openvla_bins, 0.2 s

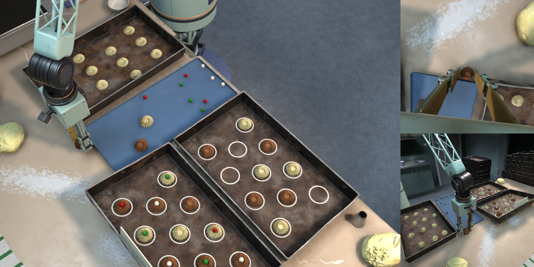R -383 20 1430, -1 54 84, -67 -63 40, 52. Base. Camera 2111, 1 -54 -84

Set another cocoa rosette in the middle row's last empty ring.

128 128 128 129 128 128 50 128 128 128
